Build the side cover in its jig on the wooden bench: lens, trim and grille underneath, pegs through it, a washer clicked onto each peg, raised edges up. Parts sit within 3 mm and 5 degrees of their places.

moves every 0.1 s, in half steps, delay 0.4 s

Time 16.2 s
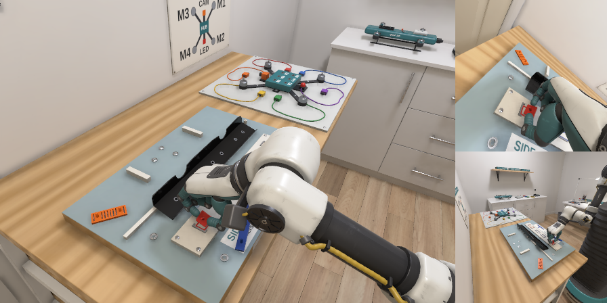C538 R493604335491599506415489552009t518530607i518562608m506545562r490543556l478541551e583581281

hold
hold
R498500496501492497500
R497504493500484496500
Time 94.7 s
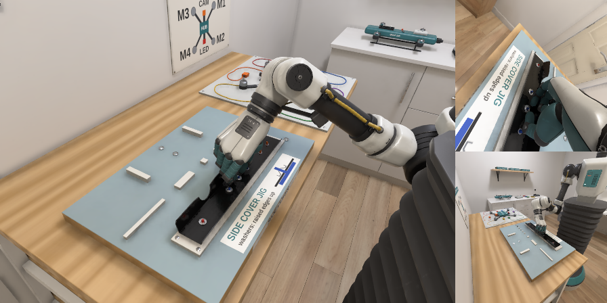C538 R508604364485598512439500421004t518533606i518561608m506543574r490540566l479539559e598581354

R500500498t500502501i500498501m500500501r500500501l500500501
R500504498t500500501i500500501m500500501l500500501
R500508498m500500502l500500502
R501514498t500500499i500498499
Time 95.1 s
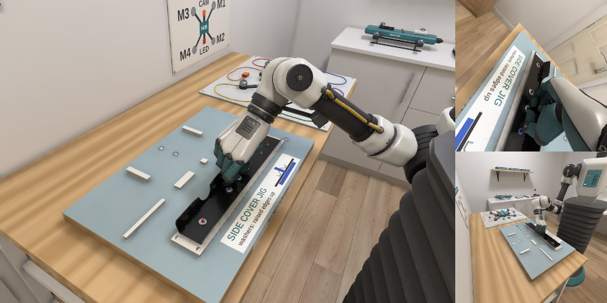C538 R509604364485598512439500421000t518536605i519557606m506543572r490540564l478539558e598581354

R501522498t500503498i500496499m500500498r500500497l501500498
R502528500502500500500t501505498i501495499m500500497
R504532499t501503500m500500497r500500497l501501497
R504532501m500500497r500500497l501501497
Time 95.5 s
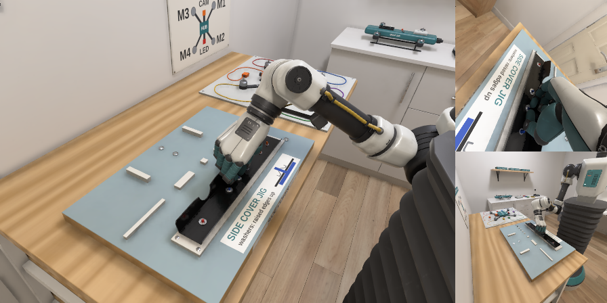C538 R508605364484598512439500421000t518537605i519556606m506543574r490540566l478539560e598581354

Rm500500497
Rm500500497r500500497l500500498
hold
Rm500500497r500501497l500500498
